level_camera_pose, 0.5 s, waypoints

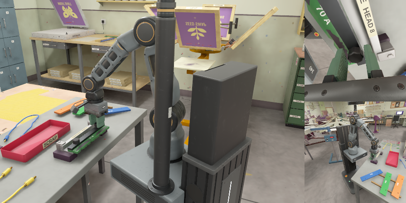R -239 512 1021, 1 100 0, -82 0 57, 33. Base. Camera 586, 0 37 93, 100 -1 0
R440628505501600500418500557033 B500500500

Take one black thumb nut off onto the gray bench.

R440628505501600500514500599033
